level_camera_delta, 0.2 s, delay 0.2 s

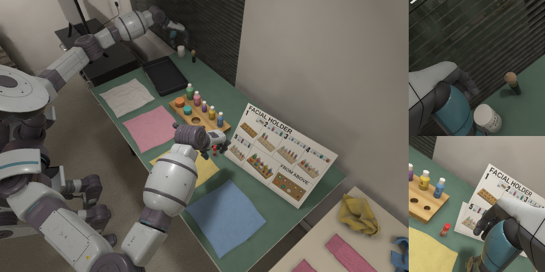R 30 867 572, 0 100 0, 81 0 59, 48, tips 21 24 153, 30 92 154, 6 92 155. L -174 945 1519, 4 100 2, -87 4 -50, 76, tips 22 -10 153, 30 -106 155, 5 -106 154. Base. Camera 1054, -1 80 60, 100 1 0

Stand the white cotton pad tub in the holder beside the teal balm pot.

R500500500500500500499t500500500i500500500m500500500 L502527501500500500501t500500500i500500500m500500500 B500500500
